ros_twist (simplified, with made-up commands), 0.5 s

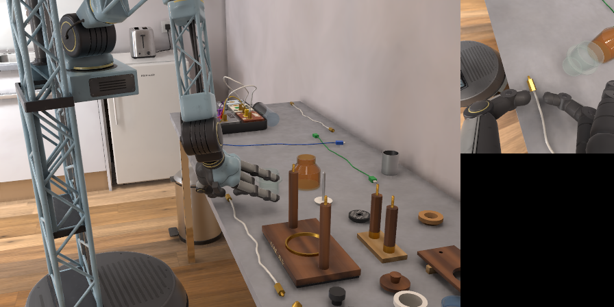R 294 -507 31, 44 43 -78, 80 -59 13, 20, tips 0 -23 158, 30 125 157, 0 20 160, -30 125 157. Base. Camera -250 -1659 599, 41 85 -33, 90 -44 -3

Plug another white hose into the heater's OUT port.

twist: {linear: {x: 0.000, y: 0.002, z: -0.015}, angular: {x: 0.01, y: 0.00, z: 0.00}}
gripper: {position: 0.020}
thumb: {thumb_x: 0.000, thumb_y: 0.000, thumb_z: 0.000}
index: {index_x: 0.000, index_y: 0.000, index_z: 0.000}
middle: {middle_x: 0.000, middle_y: 0.000, middle_z: 0.000}
ring: {ring_x: 0.000, ring_y: 0.000, ring_z: 0.000}
cmd_vel: {linear: {x: 0.000, y: 0.000}, angular: {z: 0.000}}
